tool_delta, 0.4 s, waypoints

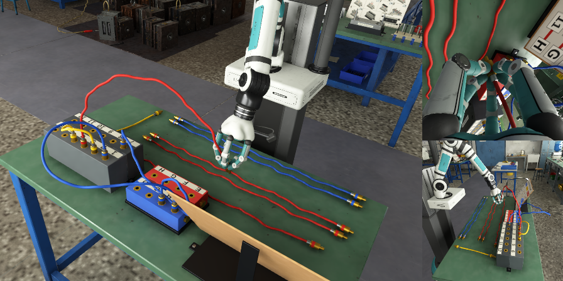R 88 666 846, -24 93 -28, -86 -33 -39, 13, tips 0 -19 142, 14 -6 146, 9 9 145, -9 9 145, -14 -6 147. Base. Camera 798, 4 57 82, 100 -6 0

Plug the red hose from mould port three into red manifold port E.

R483531502476493483487t500502499i484507491m491492493r509490492l516506490 B500500500
